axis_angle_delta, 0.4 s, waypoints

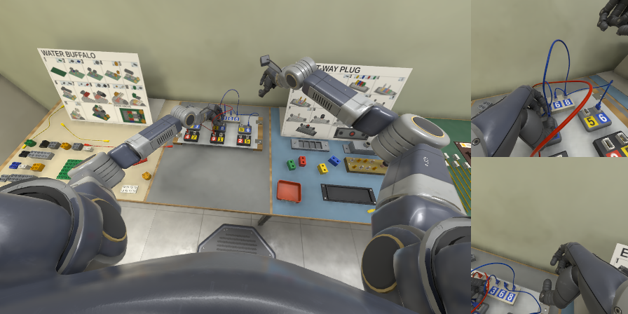R 696 -40 204, 12 44 -89, 99 -6 10, 18, tips 16 24 106, 17 70 108, 6 44 74, -10 40 66, -21 39 60. L 631 115 66, 9 -54 -84, -100 -5 -7, 1, tips 18 -34 107, 19 -54 108, 6 -45 62, -10 -43 56, -22 -42 51. Base. Camera 101 7 665, 49 5 -87, 9 -100 0

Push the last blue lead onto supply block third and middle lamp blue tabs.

right position: 0.0 0.0 0.0; gripper: 1.8; thumb: 0.0 0.0 0.0; index: 0.0 0.0 0.0; middle: 0.0 0.0 -0.1; ring: 0.0 0.0 0.0; little: 0.0 0.0 0.0
left position: 0.1 0.0 -0.8; rotation: 0.77 0.36 -0.53 1.9; gripper: 0.0; thumb: 0.0 -0.8 -0.4; index: 0.2 0.9 -0.6; middle: 0.0 0.0 0.0; ring: 0.0 0.0 0.0; little: 0.1 0.1 0.1
base: 0.0 0.0 0.0
